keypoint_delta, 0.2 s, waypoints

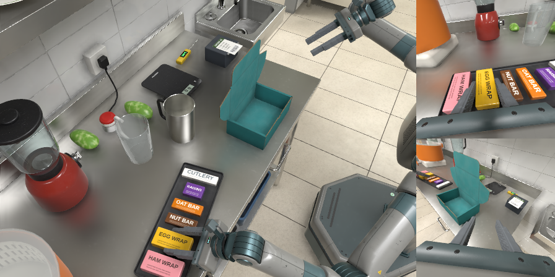R 384 762 1031, -80 59 -8, -10 0 100, 59. L -116 943 346, -79 55 27, 32 0 95, 54. Base. Camera 968, -1 79 61, 100 1 0

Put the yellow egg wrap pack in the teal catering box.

R501501500498498500498498500 L511468515495498495499498503 B500500501
